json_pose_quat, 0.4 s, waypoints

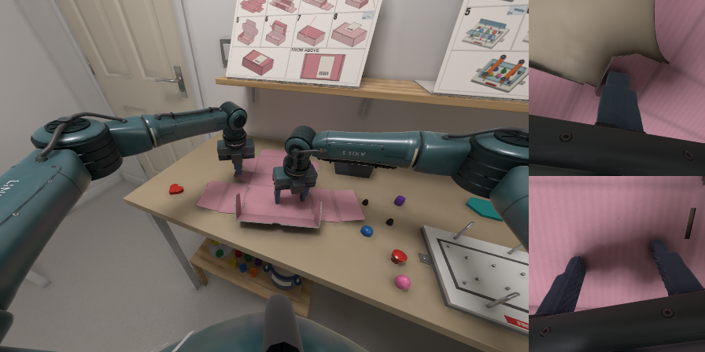R 508 -46 16, 14 3 -99, 21 -98 0, 70. L 608 132 40, 17 4 -98, 22 -98 -1, 0. Base. Camera 113 6 409, 79 6 -62, 7 -100 0
{"right": {"position": [0.508, -0.046, 0.016], "rotation": [0.007, -0.992, -0.104, -0.072], "gripper": 0.070}, "left": {"position": [0.608, 0.132, 0.040], "rotation": [0.012, -0.990, -0.110, -0.086], "gripper": 0.000}, "base": [0.000, 0.000, 0.000]}

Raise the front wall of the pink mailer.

{"right": {"position": [0.509, -0.047, 0.003], "rotation": [0.000, -0.993, -0.100, -0.069], "gripper": 0.071}, "left": {"position": [0.581, 0.126, 0.070], "rotation": [0.019, -0.984, -0.109, -0.138]}, "base": [-0.001, 0.000, 0.001]}
